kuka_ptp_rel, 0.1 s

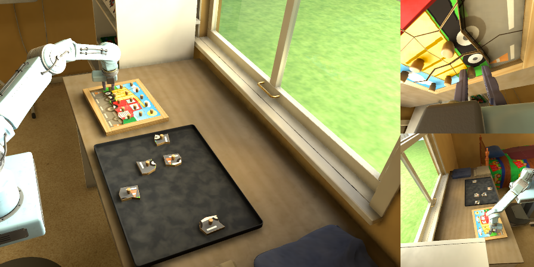R joints -56 71 -28 47 19 69 114, 548 554 803, 5 21 -98, -98 22 0, 25. Torso joints 469. Base. Camera 254 -912 1689, 37 70 -61, 91 -41 7

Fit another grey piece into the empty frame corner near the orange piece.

PTP_REL {A1 0.04, A2 -0.52, A3 -0.16, A4 -0.25, A5 -0.49, A6 0.91, A7 -0.09}
